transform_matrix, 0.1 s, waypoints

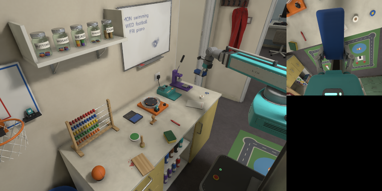R 567 -195 332, 18 2 -98, -24 -97 -7, 45. Camera 60 1060 955, 58 -61 -54, -74 -67 -4
matrix: 0.953 -0.245 0.180 0.567 -0.253 -0.967 0.025 -0.195 0.168 -0.069 -0.983 0.332; gripper: 0.045

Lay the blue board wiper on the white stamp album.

matrix: 0.952 -0.244 0.182 0.567 -0.253 -0.967 0.024 -0.195 0.170 -0.069 -0.983 0.284; gripper: 0.032
